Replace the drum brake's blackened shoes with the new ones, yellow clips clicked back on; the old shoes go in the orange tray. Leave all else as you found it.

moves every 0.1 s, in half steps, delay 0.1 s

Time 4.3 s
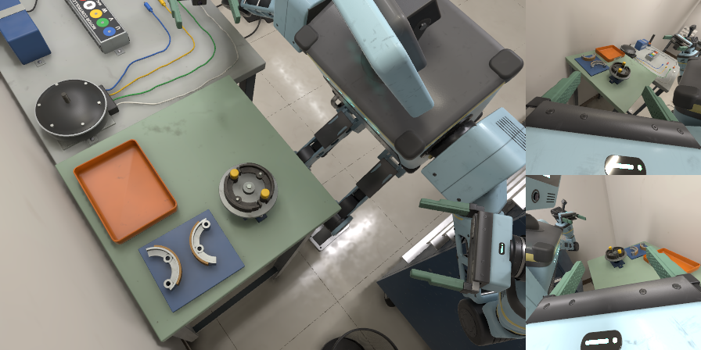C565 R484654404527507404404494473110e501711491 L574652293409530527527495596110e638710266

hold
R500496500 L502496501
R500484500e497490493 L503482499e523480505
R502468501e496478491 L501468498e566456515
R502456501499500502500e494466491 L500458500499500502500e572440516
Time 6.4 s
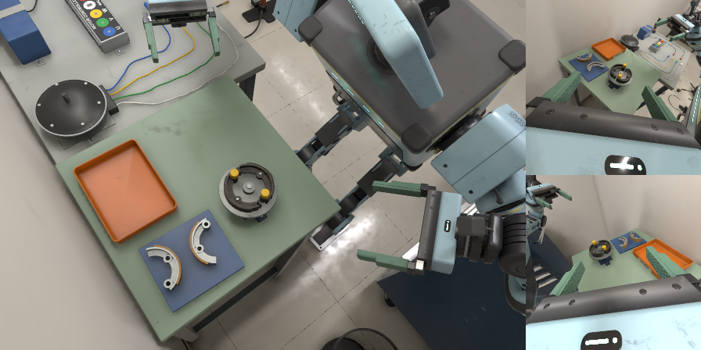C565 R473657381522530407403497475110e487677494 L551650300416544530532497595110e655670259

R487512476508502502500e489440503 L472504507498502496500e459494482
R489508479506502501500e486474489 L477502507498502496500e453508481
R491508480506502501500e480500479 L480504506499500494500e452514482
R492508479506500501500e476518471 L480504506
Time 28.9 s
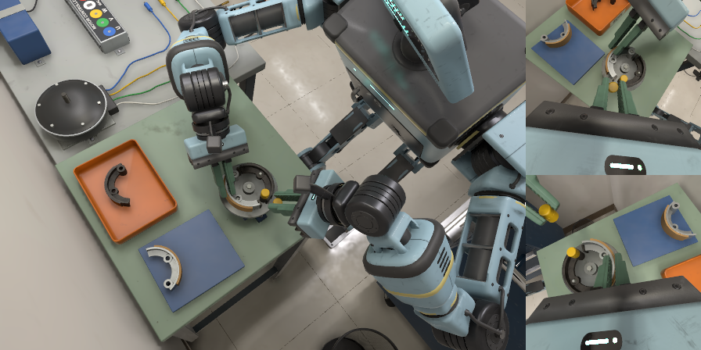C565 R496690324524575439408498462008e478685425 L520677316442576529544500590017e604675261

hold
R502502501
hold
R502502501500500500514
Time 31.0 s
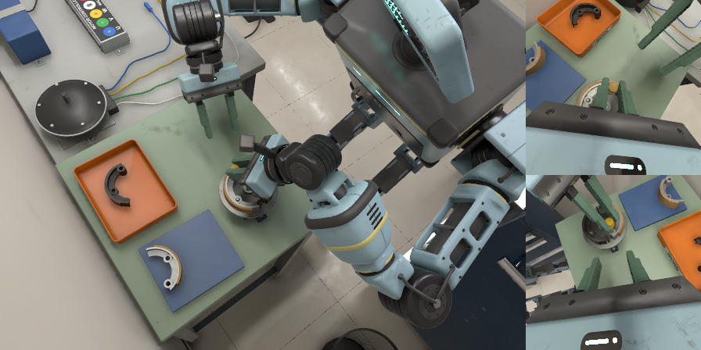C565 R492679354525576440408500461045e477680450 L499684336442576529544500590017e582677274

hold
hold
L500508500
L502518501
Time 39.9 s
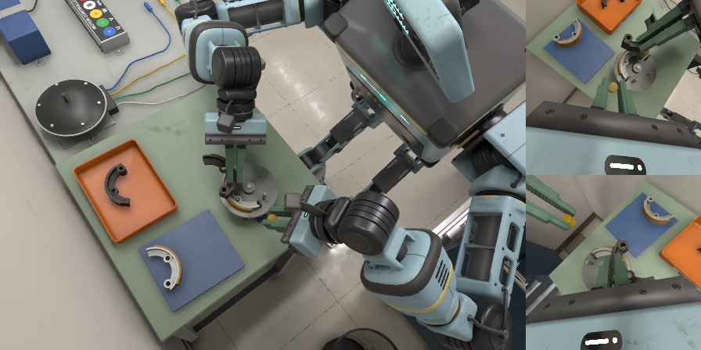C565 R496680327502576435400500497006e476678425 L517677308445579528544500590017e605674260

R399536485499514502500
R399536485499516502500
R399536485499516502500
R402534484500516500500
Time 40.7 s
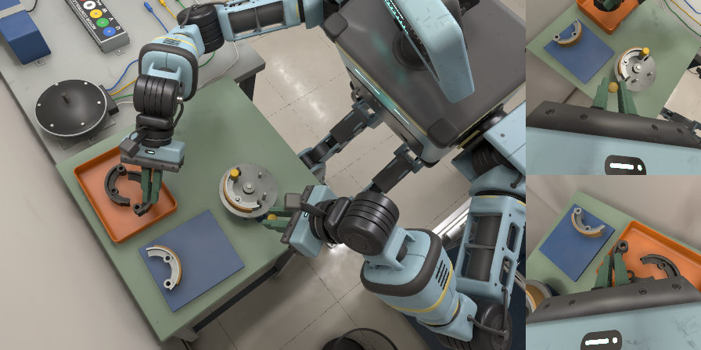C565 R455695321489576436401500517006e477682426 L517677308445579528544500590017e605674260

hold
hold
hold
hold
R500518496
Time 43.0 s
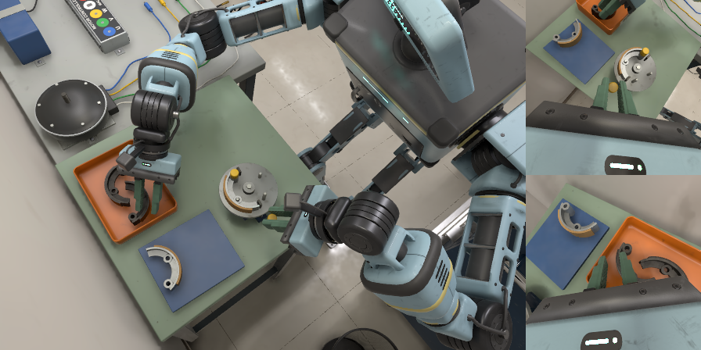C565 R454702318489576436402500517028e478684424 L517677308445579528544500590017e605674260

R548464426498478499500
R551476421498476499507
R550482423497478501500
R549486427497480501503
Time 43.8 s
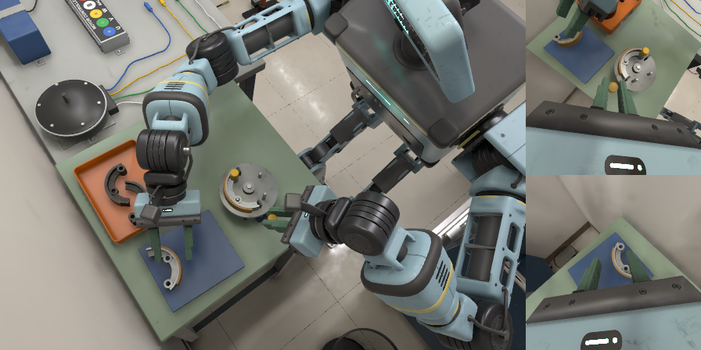C565 R472692290507574434401500489045e486675397 L517677308445579528544500590017e605674260

hold
hold
hold
R500516496500500500476
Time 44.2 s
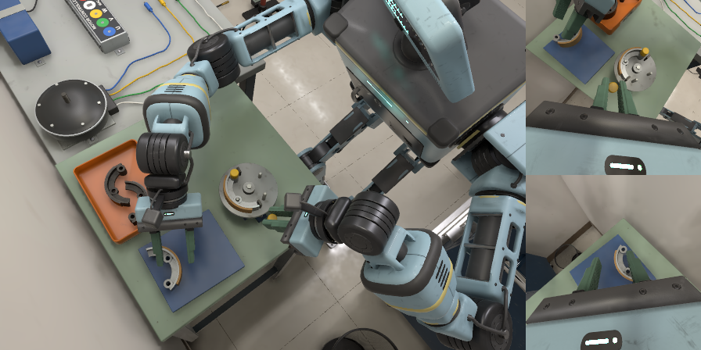C565 R472691289508574434401500489045e487675396 L517677308445578528544500590017e605674260

R501532491
R503542488497498501500
R503544488
R502538492
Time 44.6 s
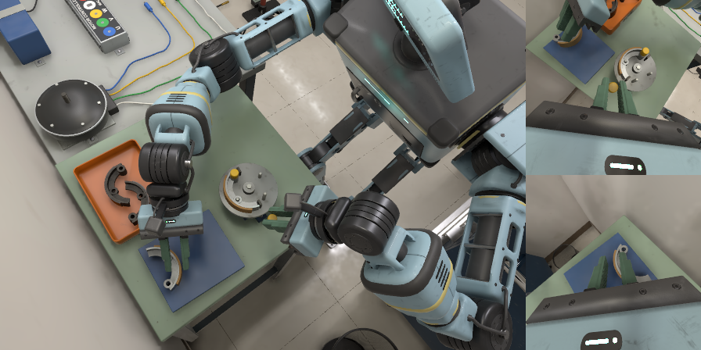C565 R473698287508574433401500488021e488678396 L517677308445579528544500590017e605674260

R501526498
R500518500
R500514500
R500508500
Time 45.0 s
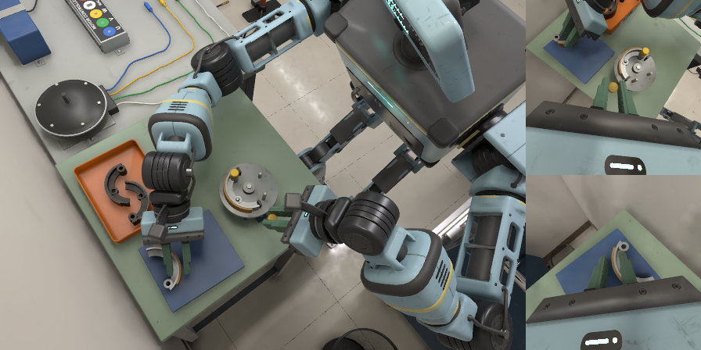C565 R473704287508574433401500488021e489681396 L517677308445578528544500590017e605674260

hold
R500500500
R500500500500500500478
hold
hold
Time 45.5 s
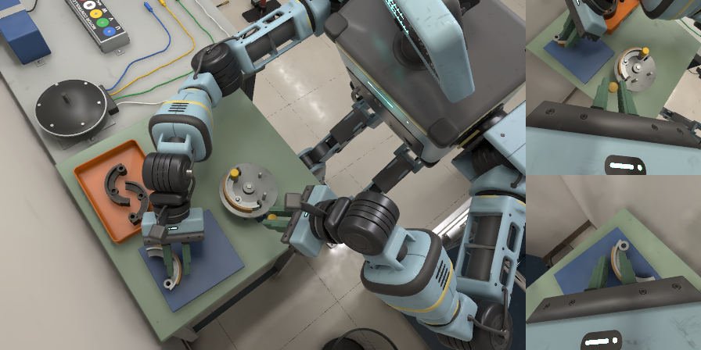C565 R473705287508574433401500488013e489682396 L517677308445578528544500590017e605674260

hold
hold
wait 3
R505482503
R513460510
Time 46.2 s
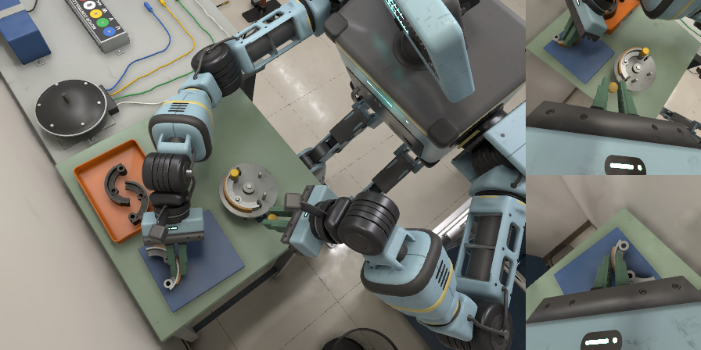C565 R473704287508574433401500488007e489682396 L517677308445578528544500590017e605674260

R528446527
R546446544
R557452556
R563462562501498498500
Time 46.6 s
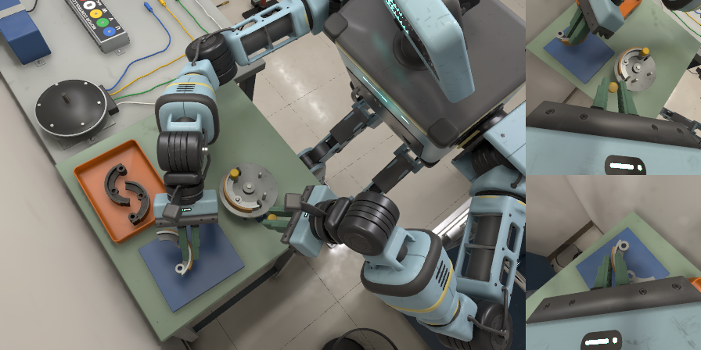C565 R482692296507574433401499488007e484680403 L517677308445578528544500590017e605674260

R568468565
R568470565
R568472565501498498500
R568472565
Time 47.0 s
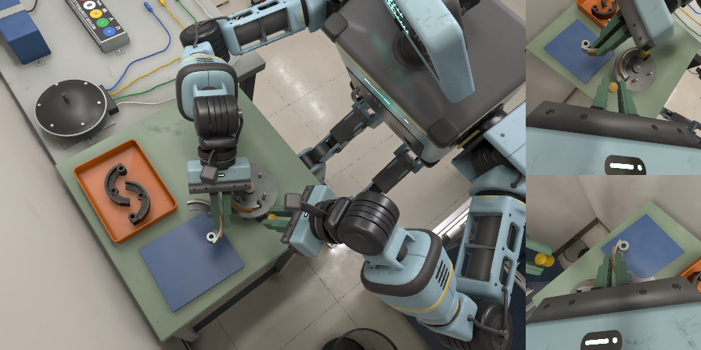C565 R497685310508574433401500487007e480680413 L517677308445578528544500590017e605674260

R569472563500498500500
R569472563500498500500
R568478565
R564488560501498498500
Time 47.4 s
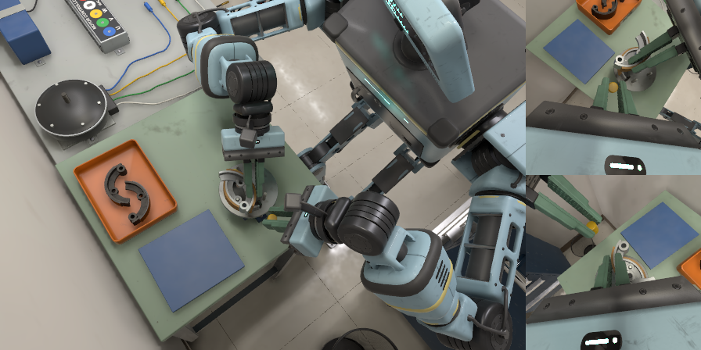C565 R510680322509574433401499487007e478679418 L517677308445578528544500590017e605674260

R547504543
R528516524
R512514512500498500500
hold
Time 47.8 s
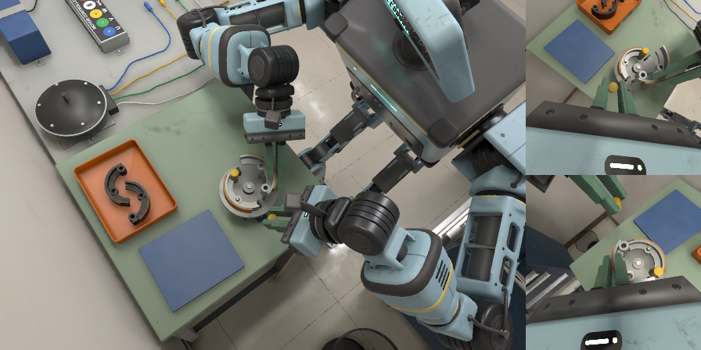C565 R519681330510574433401500486007e478680421 L517677308445578528544500590017e605674260

hold
R500500500
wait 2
R503508499501498498500
R503514499500498496500
R502520501
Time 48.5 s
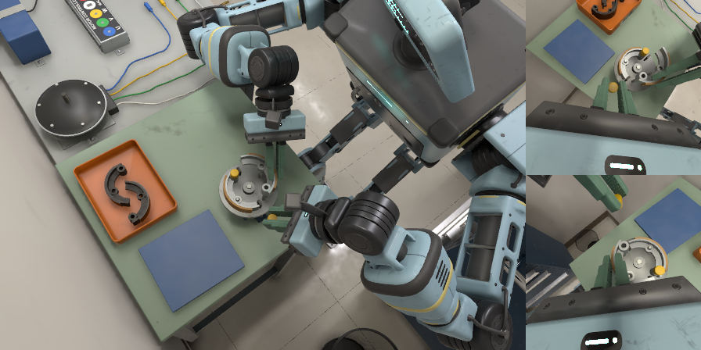C565 R520682330511574433401500485007e478681422 L517677308445578528544500590017e605674260

R500526500
R500528500500498500500
R500528500
R500526500
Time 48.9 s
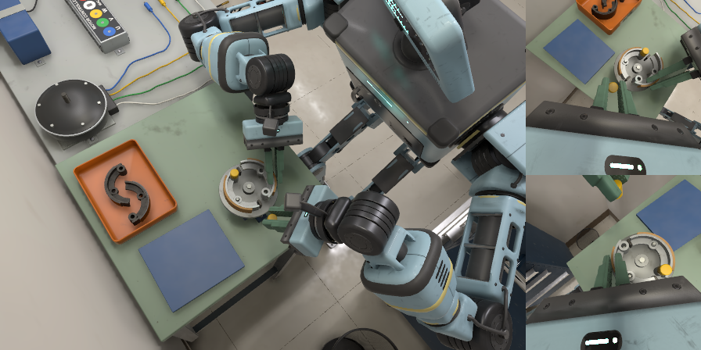C565 R520688330512574433401502484007e479686424 L517677308445578528544500590017e605674260

R502522501
R502512501
R500504500
hold
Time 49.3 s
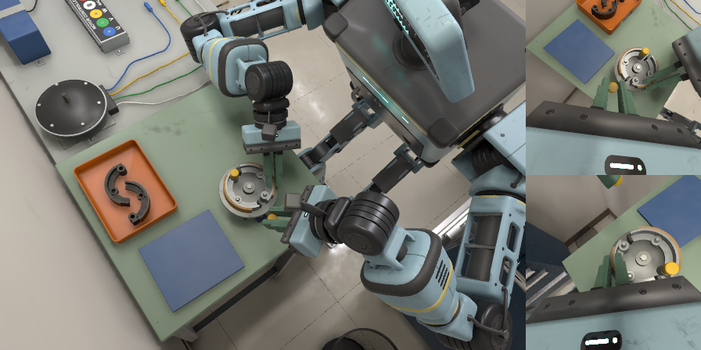C565 R520692330512573433401502484007e479688425 L517677308445578528544500590017e605674260

hold
R500504500500500500514
hold
R500502500
hold
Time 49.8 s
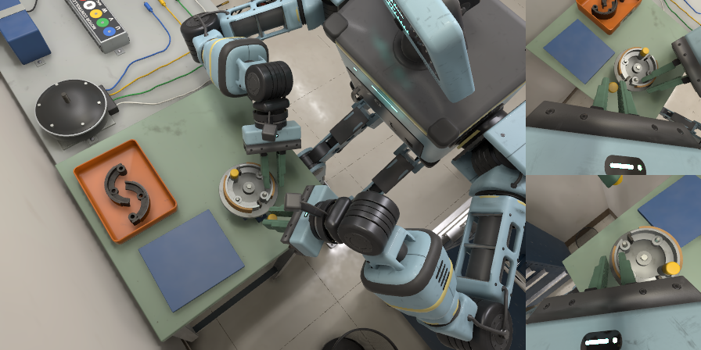C565 R520692330512573433401502484021e479688425 L517677308445578528544500590017e605674260

R497488501
R491466504e490470496
R474448515502500501510
R449442530503500502500
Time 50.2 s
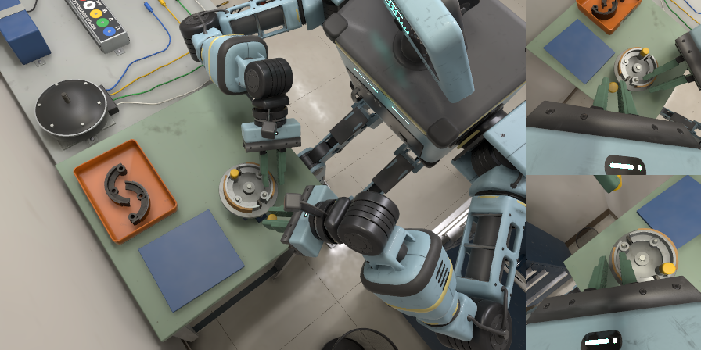C565 R519688331512573433401502484021e478685425 L517677308445579528544500590017e605674260

R428448540504500500514 L499500513
R417462548504500500500 L496502533
R422476546505500503505 L493508557
R440484536 L490514578
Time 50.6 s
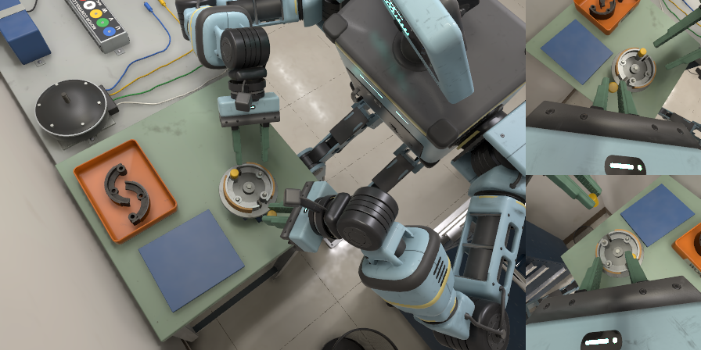C565 R505678339512575435401501484041e475678434 L517677311445578528544500590017e603674261

R464490520502500501500 L491522572
R485496509 L496530545
R497500501 L499528521
L499516506500500500500
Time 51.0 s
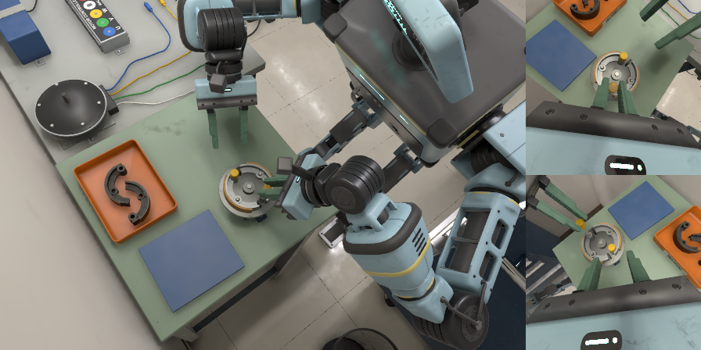C565 R496675345511577437401501484046e475677441 L515682325445579527544500590017e596676264

hold
R500500500
L501500498
hold
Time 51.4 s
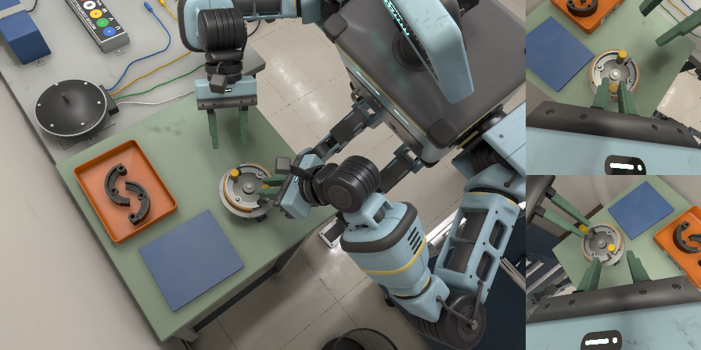C565 R496675344511577437401500484046e475677441 L515684326445579527544500590017e596677265

hold
hold
L502510501e507500497
L503520499
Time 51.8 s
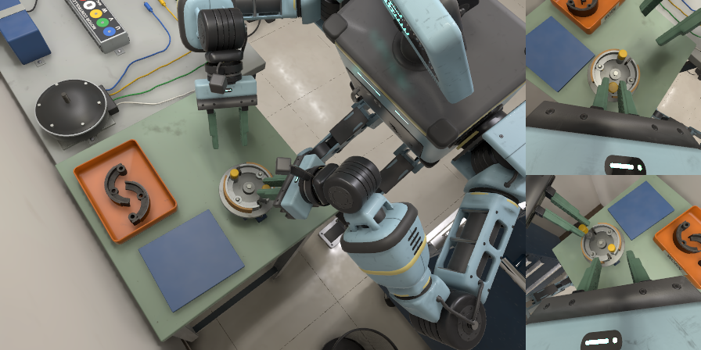C565 R496675344511577437401500484046e475677441 L515684326445579527544500590017e596677265

L501524498
L500528500
L502528501
L504526498498500499500
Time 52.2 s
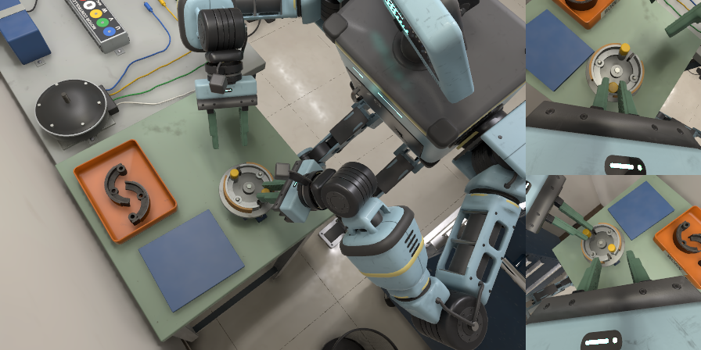C565 R496675344511577437401500484046e475676441 L515689326444578528544500590017e598680264

L504532498499500494500
L505538496498500492500
L505538496
L504532498
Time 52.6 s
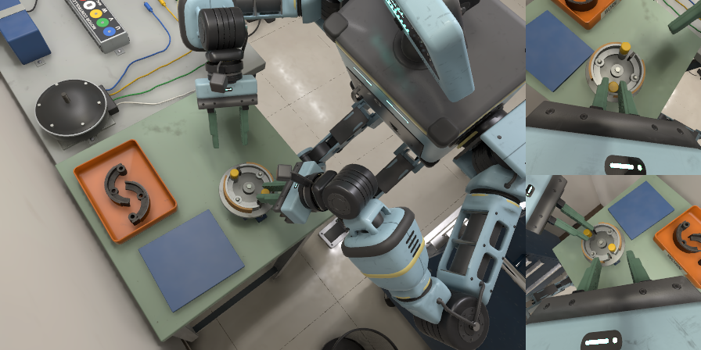C565 R496675345511577437401500484046e475677441 L516691326443577528545501590018e599681264

L501512498499500494500
L500500500
L498496499
hold
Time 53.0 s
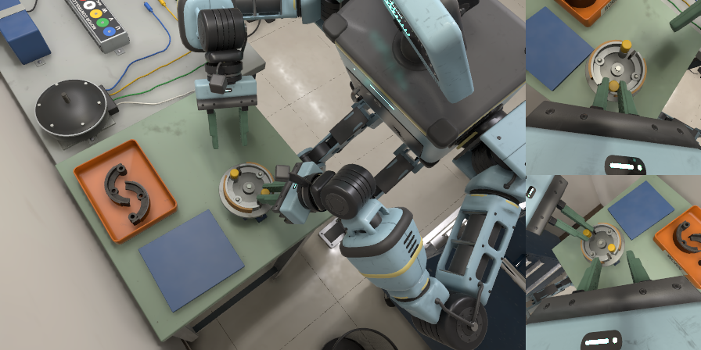C565 R496675344511577437401500484046e475677441 L516691326445579527545500589017e599681264

hold
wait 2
L498494499501498503500
hold
hold
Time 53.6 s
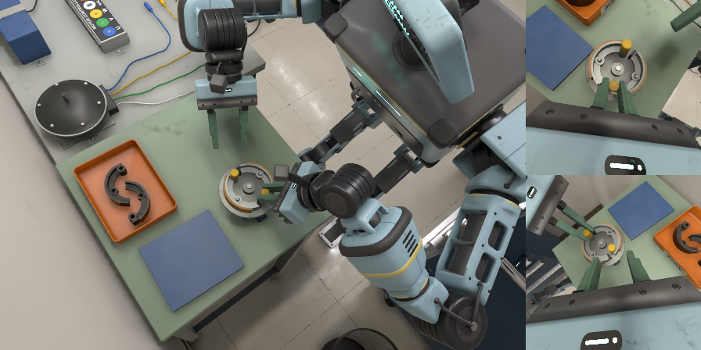C565 R496675344511577437401500484046e475676441 L516691326445579527545500590017e598681264

L498494499502500501517
hold
hold
hold
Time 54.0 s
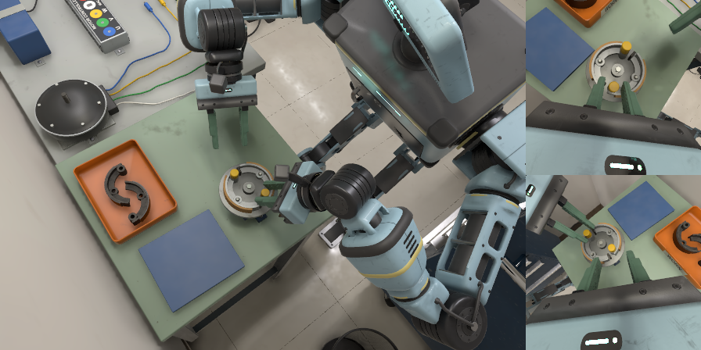C565 R496675344511577437401500484046e475676441 L515690326444578528545500590034e598681264

L502498501
L502480501
L503458499500500500512
L517436492
